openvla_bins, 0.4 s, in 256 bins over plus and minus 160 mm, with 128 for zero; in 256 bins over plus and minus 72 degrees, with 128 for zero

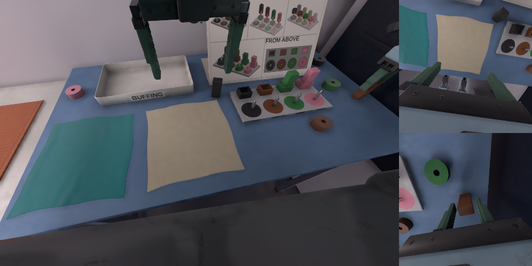R 572 -162 471, 0 54 84, 94 -30 19, 46. L -11 -111 238, 0 55 84, 99 -12 7, 110. Base. Camera 363, 0 -55 -84

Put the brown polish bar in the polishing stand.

128 133 135 128 128 128 1 128 128 128 128 128 128 255 128 128 128
